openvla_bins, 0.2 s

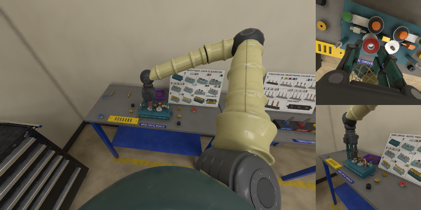R -60 2 829, 0 71 70, 99 9 -9, 38. Base. Head -35 45. Camera 702, 0 -71 -71

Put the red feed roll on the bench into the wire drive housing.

127 132 132 129 127 127 66 128 128 128 128 128
